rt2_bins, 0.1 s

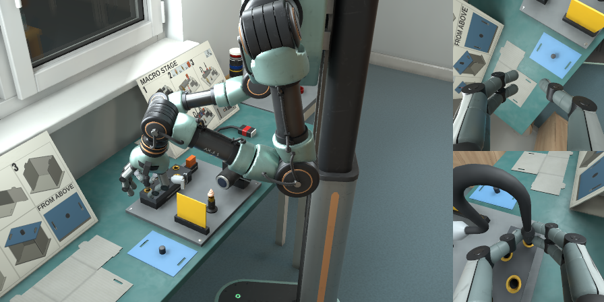R 419 -50 814, 8 77 -63, 99 -10 1, 10, tips 0 -15 144, 12 12 146, -12 12 146. L 364 200 964, 29 -16 -94, -96 -1 -29, 30, tips 0 24 145, 12 -22 147, -12 -23 147. Base. Camera 66 1192 1744, 8 -83 -55, -100 -9 0

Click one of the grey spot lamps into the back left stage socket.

0 128 128 125 128 128 128 255 128 128 128 128 128 128 128 128 128 128 128 128 128 128 128 195 128 128 128 128 128 128 128 128 128 128 128 128
